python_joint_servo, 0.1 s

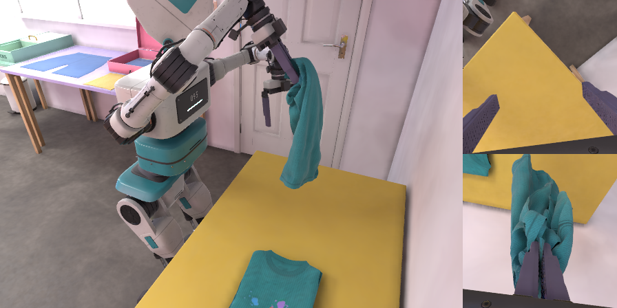R joints 132 10 -79 79 -87 101 -113, 490 -2 485, 60 4 -80, -5 100 1, 5. L joints 98 76 -79 127 -80 92 -164, 379 287 199, 17 -12 -98, 58 81 0, 128. Torso joints 312. Base. Camera 707 -893 811, -36 76 -54, 91 42 -1
right.servo_j([2.298, 0.181, -1.370, 1.373, -1.514, 1.763, -1.971])
right.gripper.move(0.005)
left.servo_j([1.718, 1.323, -1.376, 2.209, -1.400, 1.614, -2.856])
left.gripper.move(0.128)
torso.move(0.312)
base.move(0.000, 0.000, 0.000)

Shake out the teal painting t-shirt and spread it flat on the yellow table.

right.servo_j([2.335, 0.172, -1.358, 1.321, -1.546, 1.750, -2.038])
right.gripper.move(0.003)
